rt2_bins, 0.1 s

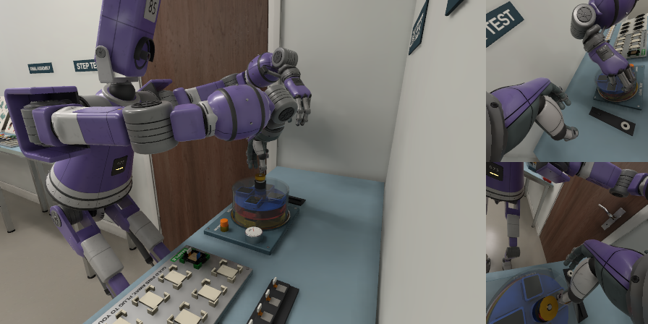R 491 128 935, -1 0 -100, -71 70 0, 55, tips 13 13 124, 24 83 125, 6 83 125, -10 41 66. L 539 316 1052, 0 0 -100, -77 64 0, 48, tips 15 -15 124, 24 -78 125, 6 -78 125, -10 -40 66. Base. Camera 803 -519 1193, -46 83 -31, 88 48 -2

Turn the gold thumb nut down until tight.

0 136 121 128 128 128 128 103 128 128 128 128 128 128 128 128 128 128 128 128 128 128 128 128 128 128 128 128 128 128 128 128 128 128 128 128 128 128 128 128 128 128
